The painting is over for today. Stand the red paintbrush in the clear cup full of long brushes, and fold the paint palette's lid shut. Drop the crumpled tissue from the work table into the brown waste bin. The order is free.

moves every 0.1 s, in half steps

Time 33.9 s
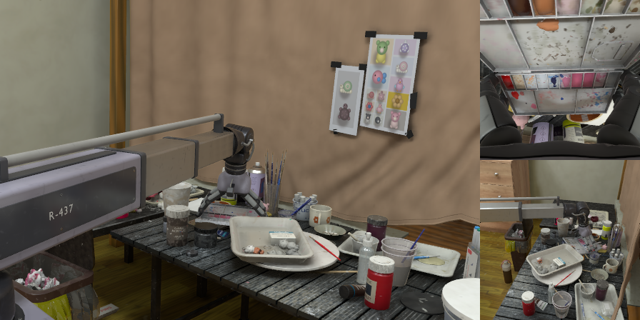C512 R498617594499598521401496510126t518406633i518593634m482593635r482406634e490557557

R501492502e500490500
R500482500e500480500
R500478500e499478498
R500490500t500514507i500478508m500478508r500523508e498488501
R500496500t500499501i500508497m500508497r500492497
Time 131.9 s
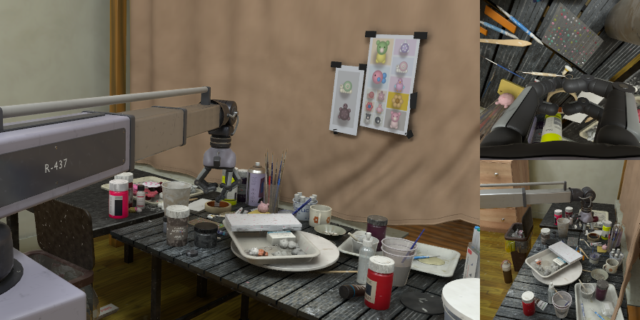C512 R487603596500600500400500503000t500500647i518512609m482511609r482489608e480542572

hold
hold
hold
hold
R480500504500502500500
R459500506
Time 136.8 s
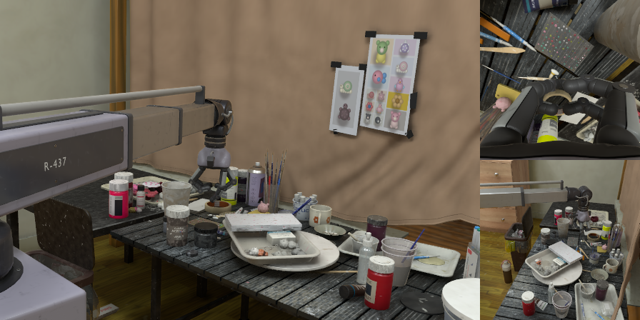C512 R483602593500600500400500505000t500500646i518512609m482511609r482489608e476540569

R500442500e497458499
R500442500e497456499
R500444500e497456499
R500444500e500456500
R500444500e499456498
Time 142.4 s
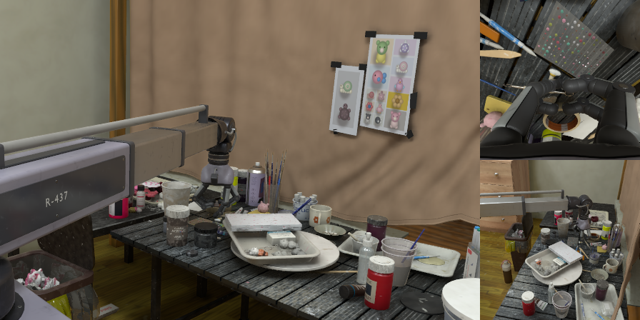C512 R486614593500600500400500504000t500500646i518512609m482511609r482489608e479553569

R515500515
R519500509
R521500504
R523500497
R520500491
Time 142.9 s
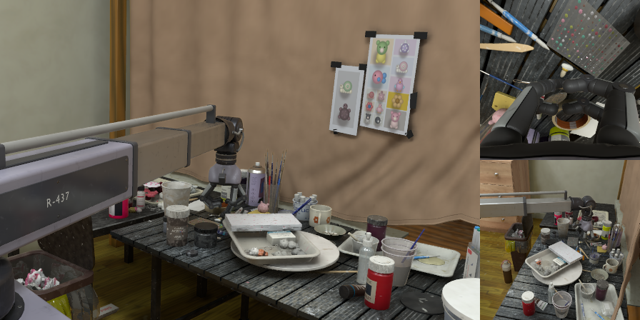C512 R491614595500600500400500505000t500500646i518512609m482511609r482489608e484553571

R516500487
R511500485
R504500485
R498500486
R492500492
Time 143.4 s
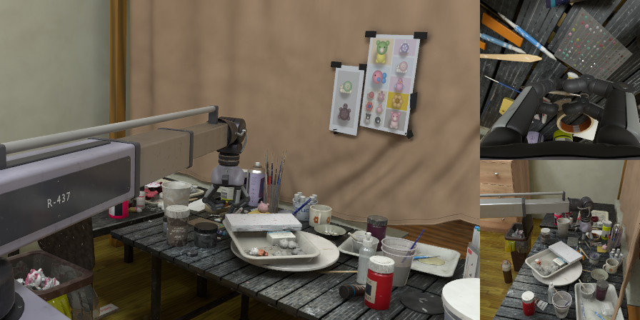C512 R493614591500600501400500504000t500500646i518512609m482511609r482489608e486553567

R489500500
R489500505
R490500507
R490500507
R489500505
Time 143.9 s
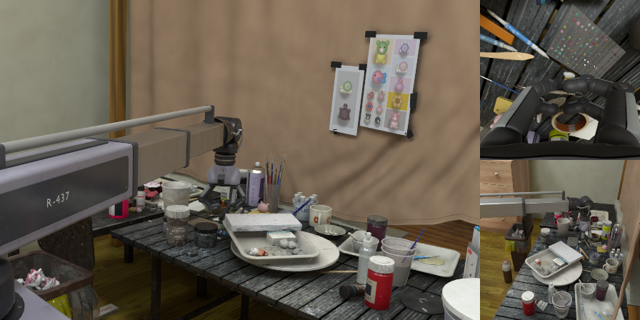C512 R491614592500600500400500504000t500500646i518512609m482511609r482489608e483553568

R491500504
R491500504
R491500504
R493500503t500500501
hold
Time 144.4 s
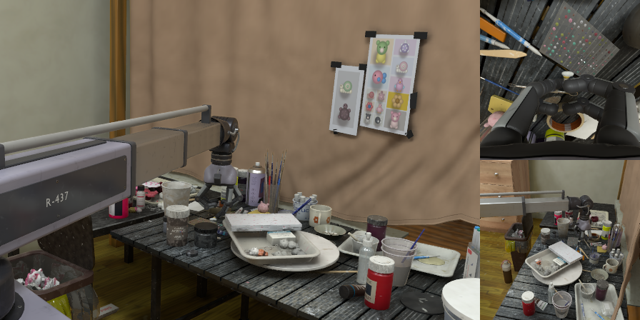C512 R488614593500600500400500504000t500500647i518512609m482511609r482489608e481553569

hold
hold
R500498500t501499500
R498490501e498488501
R500476500e498476501
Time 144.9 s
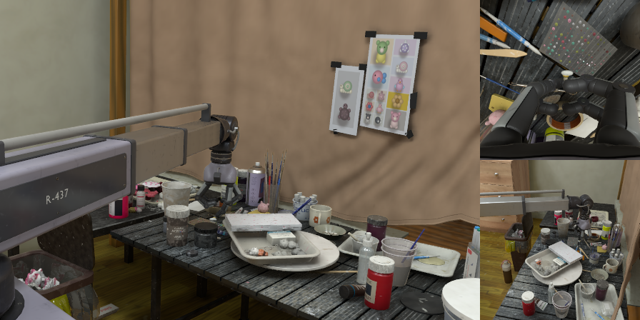C512 R488613593500600500400500504000t501500647i518512609m482511609r482489608e481552569

R500462500e501464502
R500450500e501458502
R500442500e501456502
R502442499e501456502
R502444499e501456502
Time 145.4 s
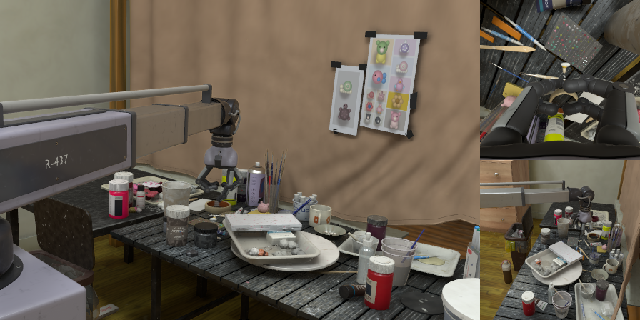C512 R488601593500600500400500504000t501500647i518512609m482511609r482489608e481540569

R500444500e499458503
R500442500e499456503
R500444500e499456503
R500444500e499456503
R500444500e499456503
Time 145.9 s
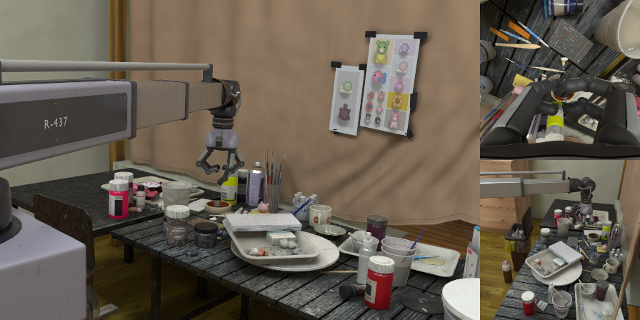C512 R488588593500600500400500504000t501500647i518512609m482511609r482489608e481528569

R500444500e499458503
R500444500e501458502
R500452500e501458502
R500462500e499462503
R500480500e499480503
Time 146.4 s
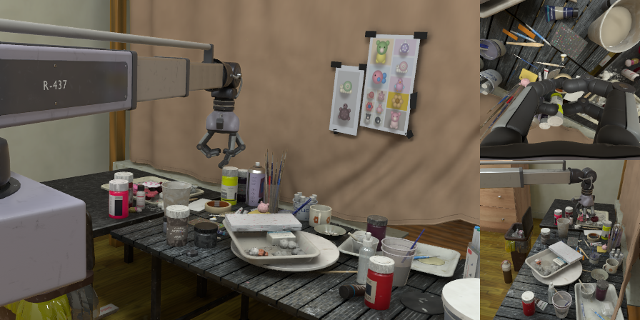C512 R488577593500600500400500504000t501500647i518512609m482511609r482489608e481516569

hold
hold
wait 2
Rt500499500i500500501m500500501r500499501
Rt503486505i500505515m500505515r500494515
Rt509461508i500525534m500525534r500475534
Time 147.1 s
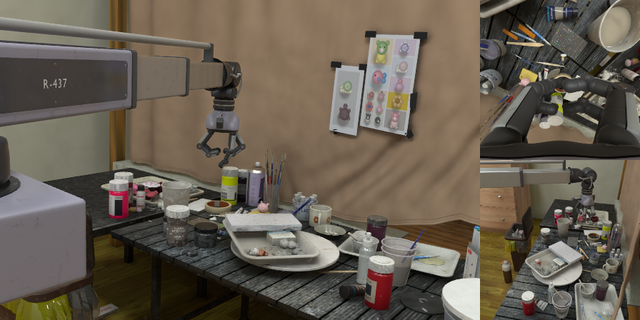C512 R488577593500600500400500504000t501497648i518512612m482512612r482488611e481516569

Rt514440503i500550537m500551537r500450537
Rt513446497i500553524m500553524r500447524
Rt509462492i500537507m500538507
Rt505481493i500520498m500520498r500479498
Rm500509498r500491498
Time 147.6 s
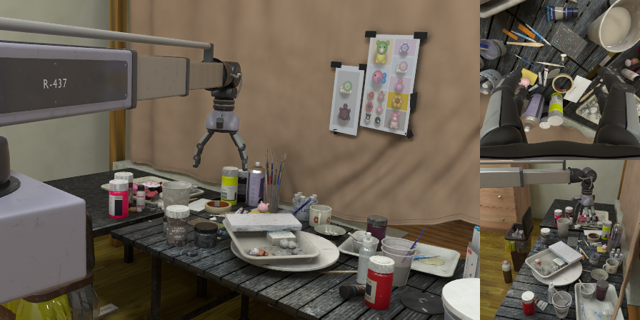C512 R488577593500600500400500504124t517429648i518569648m482569648r482431648e481516569

Rt501497499r500495499
hold
hold
hold
hold
